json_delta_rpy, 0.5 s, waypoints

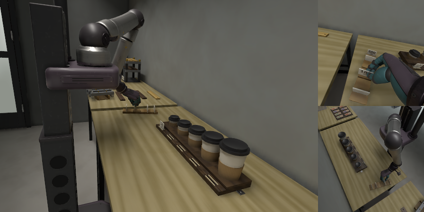R 329 319 63, 21 36 -91, 93 -35 8, 0, tips 15 41 124, 24 53 125, 6 54 125, -10 40 61, -21 40 55. Base. Camera -17 -851 448, 39 87 -30, 92 -39 7

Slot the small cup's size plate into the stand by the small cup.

{"arm": {"position": {"x": 64.8, "y": -74.8, "z": 47.0}, "rotation": {"roll": 1.4, "pitch": -0.2, "yaw": 2.5}, "thumb": {"thumb_x": 2.0, "thumb_y": 18.1, "thumb_z": -7.0}, "index": {"index_x": -2.3, "index_y": -9.2, "index_z": -3.7}, "middle": {"middle_x": -0.5, "middle_y": -7.1, "middle_z": -3.4}, "ring": {"ring_x": 0.0, "ring_y": 1.1, "ring_z": -4.0}, "little": {"little_x": -0.3, "little_y": 0.8, "little_z": -2.6}}, "base": {"forward": -0.2, "left": 0.0, "turn_left": 0.0}}
